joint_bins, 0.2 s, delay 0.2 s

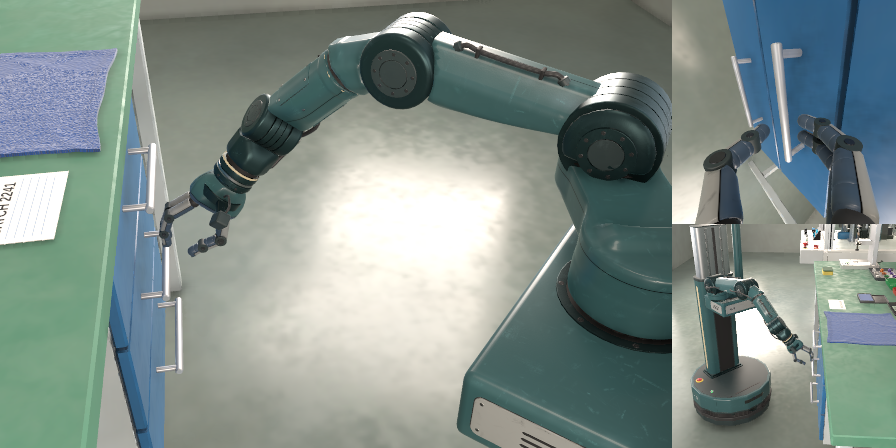R joints 56 -63 74 59 59 28 -85, 659 36 112, 43 45 -78, 58 52 63, 28, tips 0 -22 122, 10 20 123, -10 20 123. Torso joints 500. Camera 7 592 751, 46 -67 -59, -82 -57 0

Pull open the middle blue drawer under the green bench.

114 142 140 116 126 128 129 65 128 130 128 128 126 128 128 126 128 128
